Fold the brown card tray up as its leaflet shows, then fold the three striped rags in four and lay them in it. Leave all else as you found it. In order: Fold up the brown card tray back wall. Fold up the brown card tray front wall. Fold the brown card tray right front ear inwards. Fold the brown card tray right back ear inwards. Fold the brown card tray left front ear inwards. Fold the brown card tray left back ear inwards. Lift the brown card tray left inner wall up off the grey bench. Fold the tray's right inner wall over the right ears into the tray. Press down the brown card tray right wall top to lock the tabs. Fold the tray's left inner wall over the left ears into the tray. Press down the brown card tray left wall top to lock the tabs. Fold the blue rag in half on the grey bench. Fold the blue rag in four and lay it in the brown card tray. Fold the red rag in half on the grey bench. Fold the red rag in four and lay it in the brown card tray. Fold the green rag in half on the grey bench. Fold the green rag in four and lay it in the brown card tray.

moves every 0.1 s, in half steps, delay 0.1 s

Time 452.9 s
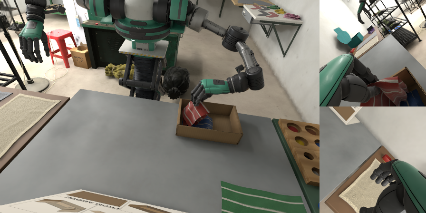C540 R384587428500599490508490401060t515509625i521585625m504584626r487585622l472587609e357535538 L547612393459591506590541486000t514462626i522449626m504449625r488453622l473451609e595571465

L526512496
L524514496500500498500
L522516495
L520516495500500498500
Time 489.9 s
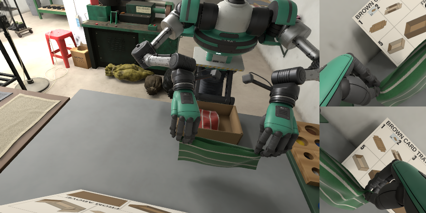C540 R524602338501596473505473404000t515538625i522553626m504553626r487547621l472549609e484588447 L573603329489596475537527589000t514463624i521451625m504450626r488453622l472451609e661573406

B498439500
B498435500
B498433500
B498433500
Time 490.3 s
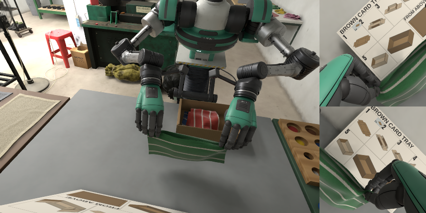C540 R501601342501596472505472404000t515538625i522553626m504553626r487547621l472549609e466588450 L551603334489596475537527589000t514463624i521451625m504450626r488453622l472451609e642573410

B498434500
B498435500
B499437500
B499440499
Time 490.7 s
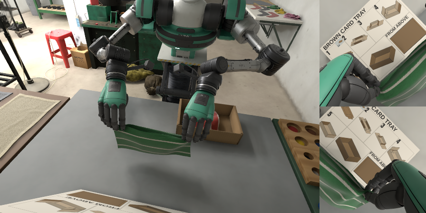C540 R472601348502596472505472404000t515538625i522553626m504553626r487547621l472549609e433588457 L522603340489596475537527589000t514463624i521451625m504450626r488453622l472451609e610573417

B498445499
B498451500
B499458500
B499465500
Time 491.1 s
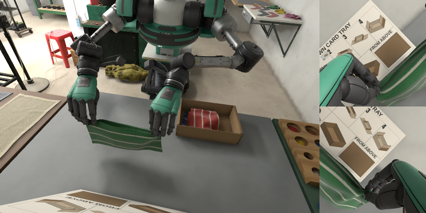C540 R451601352502596472505472404000t515538625i522553626m504553626r487547621l472549609e413588461 L501603344490596475537527589000t514463624i521451625m504450626r488453622l472451609e589573420

B499473500
B499481500
B500490500
hold
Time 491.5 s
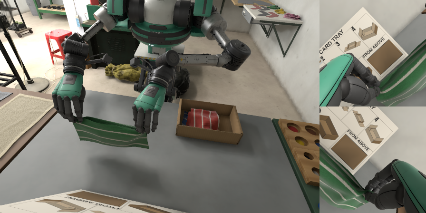C540 R443602354502596472505472404000t515538625i522553626m504553626r487547621l472549609e404588463 L492603345490596475537527589000t514463624i521451625m504450626r488453622l472451609e581573422

hold
hold
hold
hold
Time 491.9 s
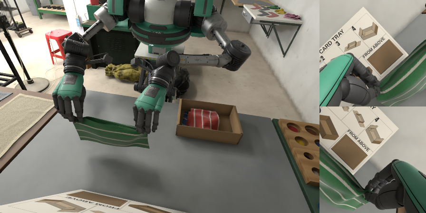C540 R444602354501596473505472404000t515538625i522553626m504553626r487547621l472549609e404588462 L493603345489596475537527589000t514463624i521451625m504450626r488453622l472451609e581573422

hold
hold
hold
hold
